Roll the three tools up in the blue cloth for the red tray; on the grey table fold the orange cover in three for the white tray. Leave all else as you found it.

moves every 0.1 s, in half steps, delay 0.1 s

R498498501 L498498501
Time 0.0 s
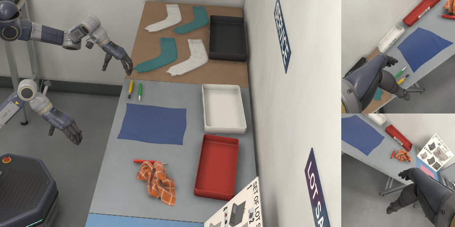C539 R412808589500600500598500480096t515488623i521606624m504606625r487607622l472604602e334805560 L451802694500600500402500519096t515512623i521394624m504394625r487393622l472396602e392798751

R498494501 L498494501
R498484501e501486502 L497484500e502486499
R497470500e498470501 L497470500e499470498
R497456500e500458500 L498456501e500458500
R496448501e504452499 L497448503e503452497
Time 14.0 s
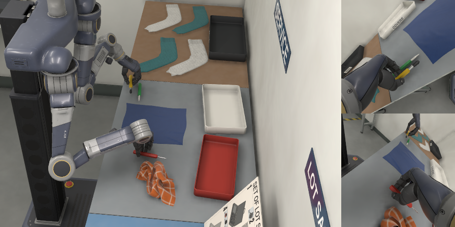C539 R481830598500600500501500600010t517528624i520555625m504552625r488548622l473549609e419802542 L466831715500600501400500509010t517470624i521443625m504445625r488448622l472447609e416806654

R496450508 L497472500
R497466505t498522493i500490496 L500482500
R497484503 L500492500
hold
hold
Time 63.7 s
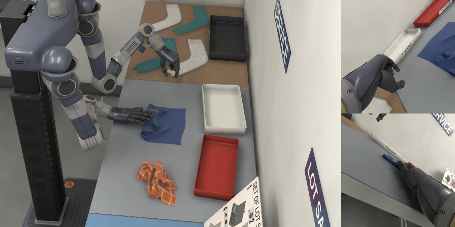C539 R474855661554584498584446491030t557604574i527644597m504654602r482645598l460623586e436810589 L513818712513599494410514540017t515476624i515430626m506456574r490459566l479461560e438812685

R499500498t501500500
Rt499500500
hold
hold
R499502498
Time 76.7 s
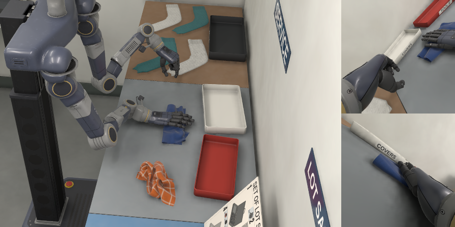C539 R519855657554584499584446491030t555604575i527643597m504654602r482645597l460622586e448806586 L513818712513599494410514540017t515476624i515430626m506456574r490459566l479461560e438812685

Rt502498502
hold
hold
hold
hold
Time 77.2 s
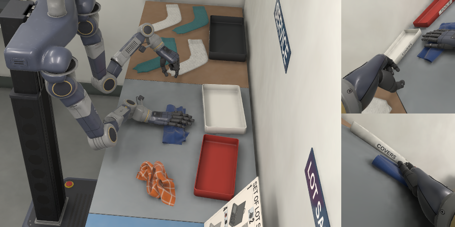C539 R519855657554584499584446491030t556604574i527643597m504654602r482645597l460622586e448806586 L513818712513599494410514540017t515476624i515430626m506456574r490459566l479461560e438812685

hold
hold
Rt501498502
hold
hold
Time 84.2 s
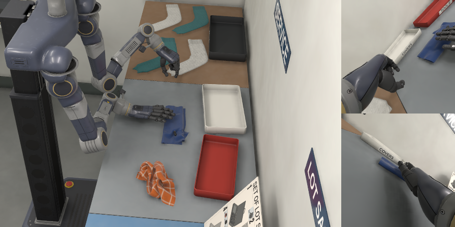C539 R497849659553585498584447491030t555604574i527643597m504654602r482645597l460623586e439809584 L513818712513599494410514540017t515476624i515430626m506456574r490459566l479461560e437812685

R517514499
R533526498499500498500l500499500
R526526499l500499501
R509520498
R499510498
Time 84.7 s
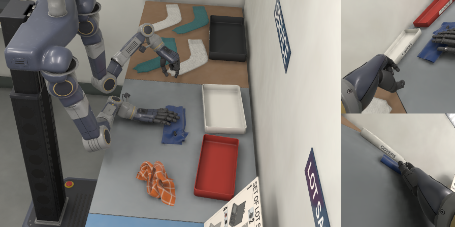C539 R503854659554584497584446492030t555604574i527643597m504654602r482645597l460623585e442809586 L513818712513599494410514540017t515476624i515430626m506456574r490459566l479461560e437812685

hold
hold
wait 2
R497502497502500499500
R502504496503500500500
R516506494
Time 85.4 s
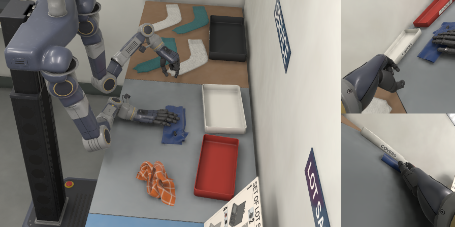C539 R502855659554584498584446491030t555604574i527643597m504654602r482645597l460623585e441809586 L513818712513599494410514540017t515476624i515430626m506456574r490459566l479461560e437812685

R532506494
R540506495
R540508495
R540508495
R539506493m500499501r500498502
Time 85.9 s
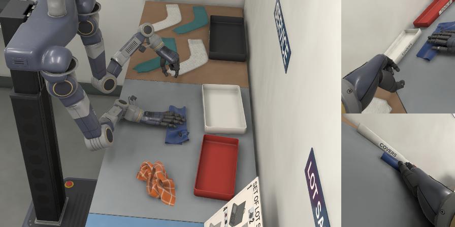C539 R512856658554584498584446491030t555604574i527643596m504654601r483646596l460625583e445807587 L513818712513599494410514540017t515476624i515430626m506456574r490459566l479461560e437812685

R543506492
R540506492i500500501l500497504
R526506494t500500501i500500501l500497504
Rt502499501r500500501l500496505
Rt499500501l500496504
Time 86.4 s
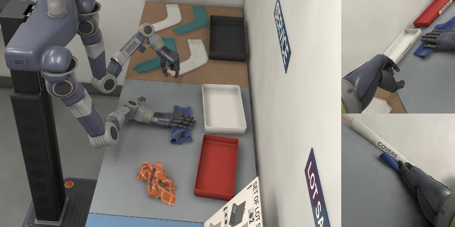C539 R521856657554584498584446492030t557604573i527644597m504653602r483644598l460625583e449805587 L513818712513599494410514540017t515476624i515430626m506456574r490459566l479461560e437812685

Rt497501501r500501500l500497503
Rt496501501l500496504
Rl501495505
Rr500501499
Rt497501501
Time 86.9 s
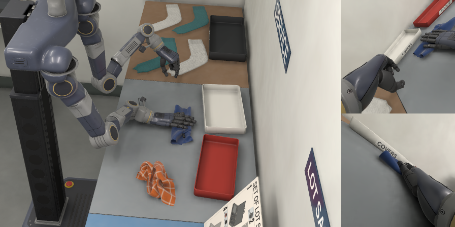C539 R521856657554584497584446492030t556604574i527644597m504653602r483646597l460624583e449805587 L513818712513599494410514540017t515476624i515430626m506456574r490459566l479461560e437812685

hold
Rl501494507
Rt499500501l501495505
Rl501494507
hold
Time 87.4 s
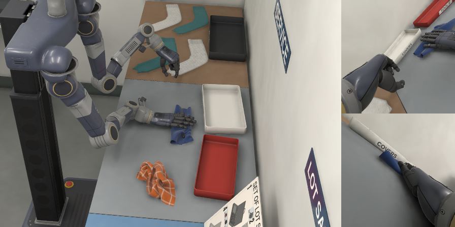C539 R521856656554584497584446492030t555604575i527644597m504653602r482647596l460624583e449805587 L513818712513599494410514540017t515476624i515430626m506456574r490459566l479461560e437812685

Rt498501500
R495500497t499501499 L502500490500498500500t500506500i500495500
R491478492503498503500l501494507 L512510461500494497500t500514500i500487500
R489458481502498509500t498501499 L523518434500492494500t500522500i500479500
R487448463500496513500t499500500 L527520420502490493500t500526500i500475500
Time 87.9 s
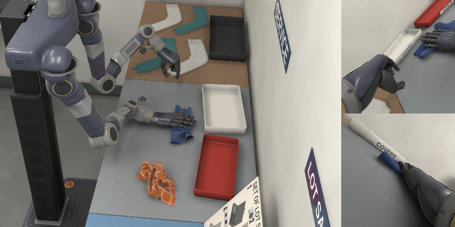C539 R520853655553585498585447492029t554604575i527644597m504653602r482647596l461619589e446807584 L515820707514599494409515538030t515484624i515422626m506456574r490459566l479461560e431813684

R489448449499492517500t501499500l499503497 L527520417502490493500t500523499i500478498
R490450438498490523500l499504495e444516453 L528520419501490492500t500514499
R490452432497490524500l499504495e442514463 L528520421501490492500
R490452432497490524500t501500500 L528522424501490492500
R490452432497490524500 L524520432502490493500i500496499
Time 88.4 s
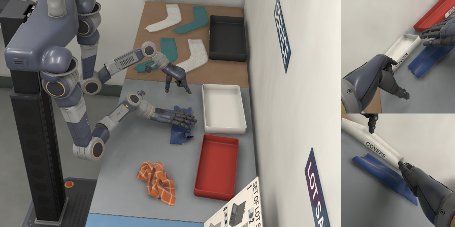C539 R517840640535594500594465500030t555604574i527644597m504653602r482647596l460622586e431811573 L524826685521598497407520529067t515510624i515400625m506456574r490459566l479461560e420813686

R491454434497490521500 L517514449500492494500
R491460440496492519500 L511508467
R491470455497494515500 L503504485
R495480473498496510500
R497492487
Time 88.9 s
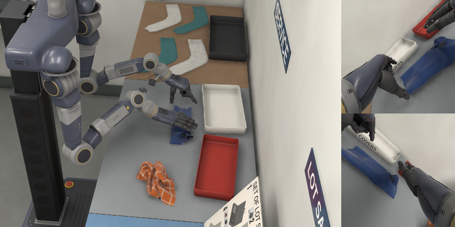C539 R514830625518598500598482508030t555604574i527644597m504653602r482647596l460623585e426812571 L528829675524597498406523525069t515510624i515396624m506456574r490459566l479461560e420813686

R499498496498500501500
R497500500
hold
Rt501500500r500500499
Rt513490505i498495506m500490509r500498503
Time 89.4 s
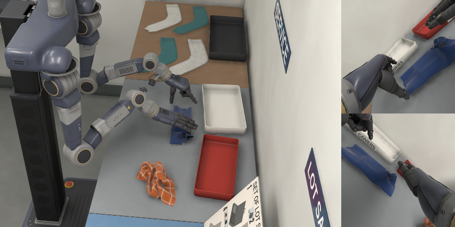C539 R514830624517599499598483508030t555604574i527644597m504653602r482647595l460623585e427812571 L528829675524597498406523525069t515510624i515396624m506456574r490459566l479461560e420813686

Rt523464522i493483516m499449524r501472521l501490509
Rt511435540i490473522m500406505r504422518l507453519
Rt476413545i491473519m502405466r507400481l516423498
Rt445416530i495477512m503442453r506426450l516431470
Rt449448513r504470454l519465460 L499498498
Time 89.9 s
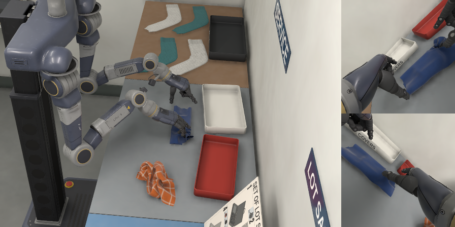C539 R514830624517599499598483508038t562530620i516615620m505550597r488553603l463554597e427812571 L528829675524597498406523525069t515510624i515396624m506456574r490459566l479461560e420813686

Rt470471499m500497490l509494476
Rt487488497m500499494l502499491
Rt493494498r500500496l501500495
Rt495498499l500500496
Rr500500498l500500498
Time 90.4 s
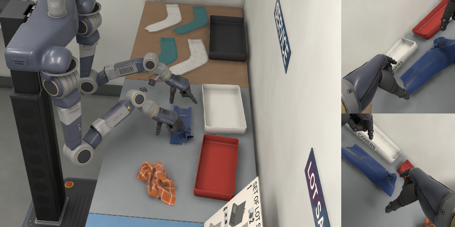C539 R514830624517599499598483508072t517488623i515606623m506543575r490540568l479539561e427812571 L528829675524597498406523525069t515510624i515396624m506456574r490459566l479461560e420813686

Rr500500499
hold
hold
hold
hold
